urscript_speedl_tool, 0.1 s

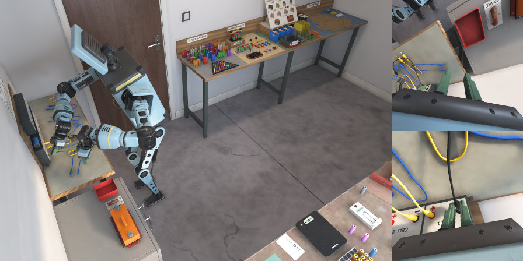R -959 1377 1294, -49 82 -30, 53 0 -85, 12. L -630 1199 1068, -26 97 3, -11 0 -99, 30. Base. Camera 1432, -1 68 73, 100 2 0

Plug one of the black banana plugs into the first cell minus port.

speedl(in_tool([-0.017, -0.002, 0.010, 0.00, 0.00, 0.00]), a=5) # right
rq_move(255) # right
speedl(in_tool([0.000, 0.000, 0.000, 0.00, 0.00, 0.00]), a=5) # left
rq_move(185) # left
set_base([0.000, 0.000, 0.00])
